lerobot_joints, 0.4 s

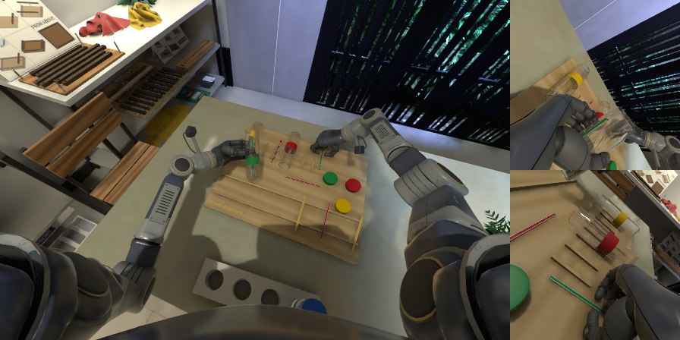R joints 32 63 -74 22 104 -70 -95, 604 -281 4, 0 0 -100, 31 95 0, 7, tips 17 31 106, 18 63 107, 6 44 74, -10 40 66, -21 39 60. L joints 50 17 -62 86 75 -47 48, 524 13 148, 4 -100 -2, -87 -4 50, 41, tips 15 -18 124, 21 -74 125, 4 -74 126, -13 -75 122, -28 -71 109. Torso joints 572. Base. Head 0 57. Camera 103 -1 670, 54 0 -84, 0 -100 0
{"right_j1.pos": 31.8, "right_j2.pos": 63.1, "right_j3.pos": -73.5, "right_j4.pos": 22.3, "right_j5.pos": 104.2, "right_j6.pos": -69.7, "right_j7.pos": -94.7, "right_grip.pos": 8, "right_thumb_x.pos": 17.4, "right_thumb_y.pos": 30.9, "right_thumb_z.pos": 106.4, "right_index_x.pos": 18.0, "right_index_y.pos": 62.9, "right_index_z.pos": 107.3, "right_middle_x.pos": 6.1, "right_middle_y.pos": 43.6, "right_middle_z.pos": 74.4, "right_ring_x.pos": -9.8, "right_ring_y.pos": 40.0, "right_ring_z.pos": 65.8, "right_little_x.pos": -21.4, "right_little_y.pos": 38.8, "right_little_z.pos": 59.5, "left_j1.pos": 49.6, "left_j2.pos": 17.5, "left_j3.pos": -61.7, "left_j4.pos": 86.2, "left_j5.pos": 75.5, "left_j6.pos": -47.4, "left_j7.pos": 48.4, "left_grip.pos": 42, "left_thumb_x.pos": 14.8, "left_thumb_y.pos": -18.4, "left_thumb_z.pos": 124.1, "left_index_x.pos": 20.7, "left_index_y.pos": -74.0, "left_index_z.pos": 125.4, "left_middle_x.pos": 3.8, "left_middle_y.pos": -74.3, "left_middle_z.pos": 125.5, "left_ring_x.pos": -12.5, "left_ring_y.pos": -74.7, "left_ring_z.pos": 121.6, "left_little_x.pos": -27.6, "left_little_y.pos": -70.9, "left_little_z.pos": 109.1, "t1.pos": 572.0, "forward.pos": 0.0, "left.pos": 0.0, "turn_left.pos": 0.0, "pan.pos": 0.0, "tilt.pos": 57.3}

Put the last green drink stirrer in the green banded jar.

{"right_j1.pos": 32.0, "right_j2.pos": 62.9, "right_j3.pos": -73.5, "right_j4.pos": 22.5, "right_j5.pos": 104.1, "right_j6.pos": -69.7, "right_j7.pos": -94.7, "right_grip.pos": 0, "right_thumb_x.pos": 17.4, "right_thumb_y.pos": 35.8, "right_thumb_z.pos": 106.4, "right_index_x.pos": 17.9, "right_index_y.pos": 56.9, "right_index_z.pos": 107.5, "right_middle_x.pos": 5.7, "right_middle_y.pos": 43.8, "right_middle_z.pos": 73.9, "right_ring_x.pos": -9.8, "right_ring_y.pos": 40.0, "right_ring_z.pos": 65.7, "right_little_x.pos": -21.2, "right_little_y.pos": 38.8, "right_little_z.pos": 59.6, "left_j1.pos": 49.5, "left_j2.pos": 17.5, "left_j3.pos": -61.7, "left_j4.pos": 86.2, "left_j5.pos": 75.5, "left_j6.pos": -47.4, "left_j7.pos": 48.5, "left_grip.pos": 27, "left_thumb_x.pos": 15.4, "left_thumb_y.pos": -57.3, "left_thumb_z.pos": 110.1, "left_index_x.pos": 20.9, "left_index_y.pos": -54.0, "left_index_z.pos": 120.3, "left_middle_x.pos": 4.3, "left_middle_y.pos": -62.1, "left_middle_z.pos": 122.3, "left_ring_x.pos": -11.5, "left_ring_y.pos": -68.8, "left_ring_z.pos": 120.5, "left_little_x.pos": -27.9, "left_little_y.pos": -69.6, "left_little_z.pos": 109.0, "t1.pos": 571.9, "forward.pos": 0.0, "left.pos": 0.0, "turn_left.pos": 0.0, "pan.pos": 0.0, "tilt.pos": 57.1}
